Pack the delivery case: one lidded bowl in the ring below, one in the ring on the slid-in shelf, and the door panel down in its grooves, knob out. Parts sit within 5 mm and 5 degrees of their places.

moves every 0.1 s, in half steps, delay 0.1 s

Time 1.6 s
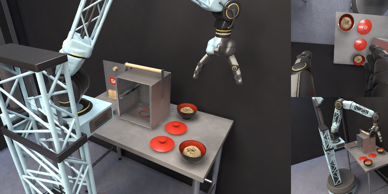C527 R578595490501600500415501553152t500408676i530590678m500590678r470590678e476479460

hold
R495510507t500503500i500497500m500497500r500497500
R487524516500504500500t500507500i500493500m500493500r500493500
R479542528500506500500t500510500i500490500m500490500r500490500
R471560540500508500500t500510499i500490499m500490499r500490499
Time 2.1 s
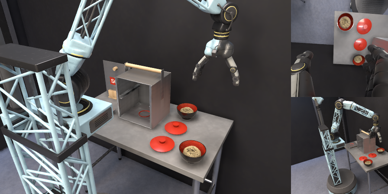C527 R576599492501600500416501554149t500413677i530585679m500585679r470585679e476479461

R464572548500510500500t500509499i500490499m500490499r500490499
R462578552500512500500t500508500i500490500m500490500r500490500
R461580553500514500500t500507500i500490500m500490500r500490500
R461580553500516500500t500507500i500489500m500489500r500489500
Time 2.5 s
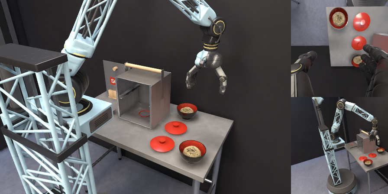C527 R569615502500600500421500561125t500423676i530572678m500572678r470572678e479481465

R461580553501516502500t500507500i500489500m500489500r500489500
R461580553501518502500t500507499i500488500m500488500r500488500
R461580553500520500500t500508499i500488500m500488500r500488500
R461580553500522500500t500509500i500488500m500488500r500488500
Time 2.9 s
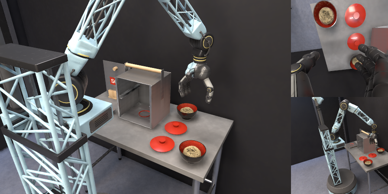C527 R560632513500600500430500571103t500432676i530558678m500558678r470558678e485485472

R461580553502520499500t500509500i500489500m500489500r500489500
R460580552502520499500t500510500i500495500m500495500r500495500
R460580552500518500500t500511500i500495500m500495500r500495500
R461580553500516500500t500511500i500495500m500495500r500495500
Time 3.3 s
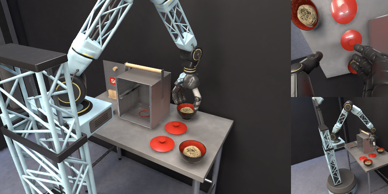C527 R552650524500600500442500581082t500441676i530547678m500547678r470547678e491490482

R462582552500514500500t500510500i500496500m500496500r500496500
R463580549499512498500t500501500i500499500m500499500r500499500
R469578538500510497500t500507499i500495499m500495499r500495499
R479572528502506499500t500502500i500499500m500499500r500499500
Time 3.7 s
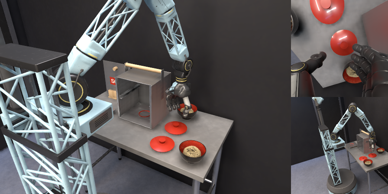C527 R544667535500600500450500587070t500450676i530543678m500543678r470543678e497498496

R490560513t500505500
R497546505500502500500t500507499i500498500m500498500r500498500
R498528501t500502500i500501500m500501500r500501500
hold
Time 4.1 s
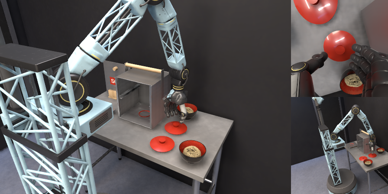C527 R542679538499600500453500588062t500456675i530541678m500541678r470541678e502506504

R500500500
hold
hold
R500508500t500504500i500496500m500496500r500496500
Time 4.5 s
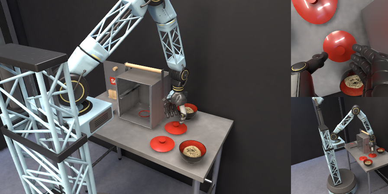C527 R542680538500600500453500588064t500456676i530542678m500542678r470542678e503507505

R500522500t500505500i500495500m500495500r500495500
R498532501502498499500
R498536501t500505500i500495500m500495500r500495500
R499532498t500505500i500495500m500495500r500495500
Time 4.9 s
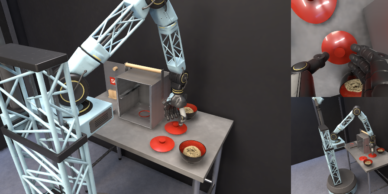C527 R542685538500600500452500588055t500459676i530538678m500538678r470538678e505510506

R500528500t500505500
R500520500t500505500i500495500m500495500r500495500
Rt500505500i500495500m500495500r500495500
Rt500505500
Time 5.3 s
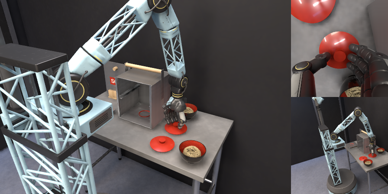C527 R542690538500600500452500588045t500465676i530532678m500532678r470532678e508515508

R500500500t500505500i500496500m500496500r500496500
Rt500505500i500496500m500496500r500496500
Rt500505500i500496500m500496500r500496500
Rt500505500i500496500m500496500r500496500
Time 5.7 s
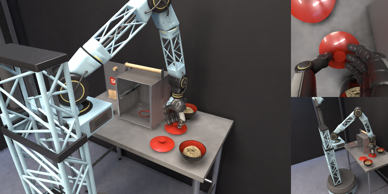C527 R542690538500600500452500588035t500470676i530528678m500528678r470528678e508515509

Rt500499500i500496500m500501500r500496500
Rt500499500i500496500m500501500r500496500
Ri500496500r500496500
Ri500496500r500496500
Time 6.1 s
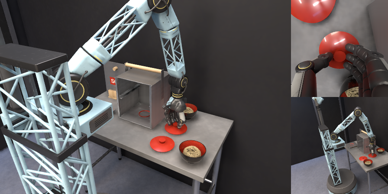C527 R542690538500600500452500588035t500471676i530523678m500528678r470523678e508515509

Ri500496500r500496500
Ri500496500r500496500
Ri500496500r500496500
Ri500496500r500496500
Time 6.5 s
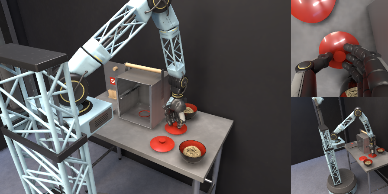C527 R542690538500600500452500588035t500470676i530518678m500528678r470518678e508515509

Ri500496500r500496500
Ri500496500r500496500
Ri500496500r500496500
Ri500496500r500496500
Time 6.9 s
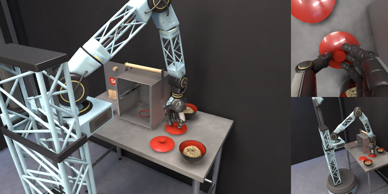C527 R542690538500600500452500588035t500470676i530514678m500528678r470514678e508515509

Ri500496500r500496500
Ri500496500r500496500
Rt500501500i500499500r500499500
Rt500505499i500499500m500497500r500499500
Rt500509498i500498499m500495499r500498499
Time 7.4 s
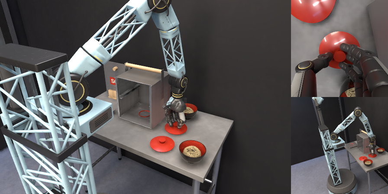C527 R542690538500600500452500588035t500470676i530509678m500528678r470509678e508515509

Rt500511497i500496498m500494499r500496498
Rt500509497m500494498
Rt500508497i500497499m500492498r500497499
Rm500491498
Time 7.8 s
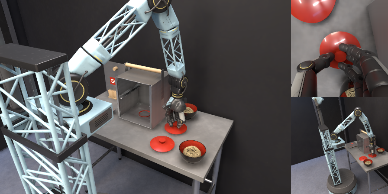C527 R542690538500600501452500588031t500475675i530506676m500529678r470506676e508515508

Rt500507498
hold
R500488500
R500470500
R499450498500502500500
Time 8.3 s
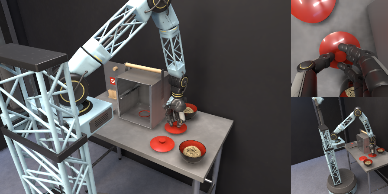C527 R542689538500600501452500588031t500475675i530505676m500529679r470505676e507514508

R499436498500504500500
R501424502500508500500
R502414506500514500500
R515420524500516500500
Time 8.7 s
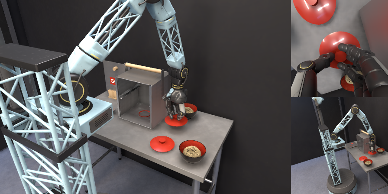C527 R542677538501600501455500589031t500475675i530505676m500529679r470505676e501505503

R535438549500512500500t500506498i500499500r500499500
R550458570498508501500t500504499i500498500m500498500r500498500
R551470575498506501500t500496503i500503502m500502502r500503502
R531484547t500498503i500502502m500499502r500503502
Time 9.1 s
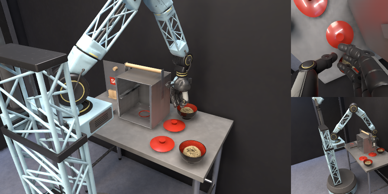C527 R549662549501600501463500593014t500483673i530504676m500520677r470504676e495500503

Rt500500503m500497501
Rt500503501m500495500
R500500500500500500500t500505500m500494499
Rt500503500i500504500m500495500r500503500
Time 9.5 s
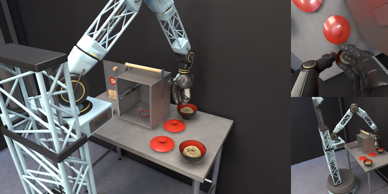C527 R552660553501600500464500593013t500482676i530506678m500518678r470507678e496502506

R493510495t500498500i500511500m500501500r500510500
R484524487500502500500t500493500i500514500m500506500r500513500
R473538480t500490500i500514500m500509500r500514500
R467550476500504500500t500489500i500513500m500511500r500513500
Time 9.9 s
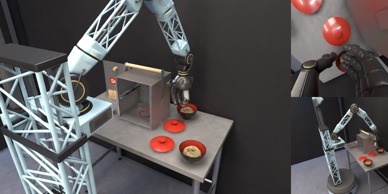C527 R549664552500600500465500594015t500480676i530517678m500518678r470516678e497502506

R464554472t500488500i500512500m500511500r500513500
R464554472500504500500t500488500i500512500m500512500r500512500
R468548474t500488500i500512500m500512500r500512500
R473538480500502500500t500488500i500512500m500512500r500512500
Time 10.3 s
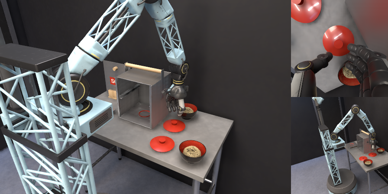C527 R543674547500600500467500595038t500469676i530530678m500530678r470530678e499505508

R484524487t500490500i500509500m500509500r500509500
R493510495r500506500
hold
hold
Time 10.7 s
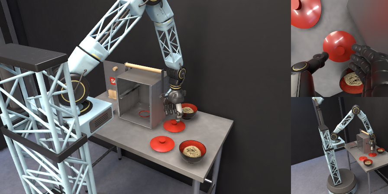C527 R539680544500600500468500595062t500456676i530542678m500542678r470542678e500508510

R500500500t500501500i500499500m500499500r500500501
R500514500t500504500i500496500m500496500r500496500
R500528500t500505500i500495500m500495500r500495500
R501534502t500505500i500495500m500495500r500495500
R501534502t500505500i500495500m500495500r500495500
